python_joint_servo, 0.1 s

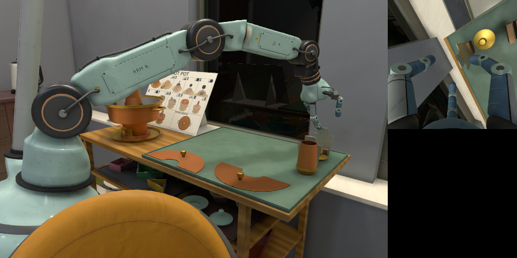R joints 11 50 41 2 49 -146, 762 -154 143, 47 -10 -88, -59 70 -40, 75, tips 0 -45 146, 39 23 146, -39 23 146. Torso joints 145. Base. Camera -163 -704 389, 55 79 -28, 82 -57 -1
arm.servo_j([0.198, 0.871, 0.712, 0.039, 0.860, -2.540])
arm.gripper.move(0.075)
arm.move_thumb(0.000, -0.045, 0.146)
arm.move_index(0.039, 0.023, 0.146)
arm.move_middle(-0.039, 0.023, 0.146)
torso.move(0.145)
base.move(0.000, 0.000, 0.000)

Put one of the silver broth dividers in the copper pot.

arm.servo_j([0.198, 0.882, 0.710, 0.040, 0.850, -2.540])
arm.gripper.move(0.061)
arm.move_thumb(0.000, -0.033, 0.146)
arm.move_index(0.029, 0.017, 0.146)
arm.move_middle(-0.029, 0.017, 0.146)
